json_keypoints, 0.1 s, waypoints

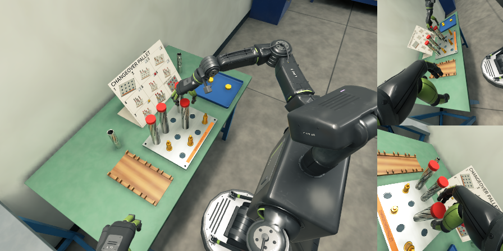R 530 -184 228, 0 0 -100, 83 55 0, 56, tips 14 11 124, 24 81 125, 6 82 125, -10 42 57, -22 40 52. L 352 388 336, 0 0 -100, -42 91 -1, 52, tips 15 -14 124, 24 -80 125, 6 -80 125, -10 -40 66, -22 -39 59. Base. Camera 194 352 977, 28 -48 -83, -86 -50 0
{"right": {"points": [529.7, -184.0, 347.6, 498.0, -205.2, 227.7, 561.0, -163.3, 227.5], "thumb": [14.1, 10.7, 124.2], "index": [24.1, 81.0, 125.1], "middle": [6.4, 81.9, 124.6], "ring": [-10.0, 41.7, 57.5], "little": [-22.0, 40.2, 52.0]}, "left": {"points": [351.7, 388.2, 456.4, 337.2, 420.1, 336.1, 367.2, 355.1, 336.6], "thumb": [15.0, -13.5, 124.5], "index": [23.6, -79.9, 125.2], "middle": [6.1, -80.3, 125.0], "ring": [-9.6, -40.4, 66.3], "little": [-21.6, -39.3, 59.5]}, "base": [0.0, 0.0, 0.000]}

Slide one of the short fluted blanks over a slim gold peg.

{"right": {"points": [529.8, -183.9, 347.6, 497.2, -205.7, 227.8, 562.0, -162.7, 227.5], "thumb": [14.8, 10.2, 124.2], "index": [24.3, 82.2, 125.1], "middle": [6.2, 83.1, 124.4], "ring": [-10.0, 40.7, 60.5], "little": [-21.1, 39.3, 56.0]}, "left": {"points": [352.3, 388.3, 455.8, 337.8, 420.7, 335.7, 368.0, 355.4, 336.0], "thumb": [15.1, -13.2, 123.7], "index": [23.3, -80.0, 124.7], "middle": [6.7, -80.6, 125.6], "ring": [-9.6, -40.4, 66.4], "little": [-21.5, -39.3, 59.5]}, "base": [0.2, 0.2, -0.001]}
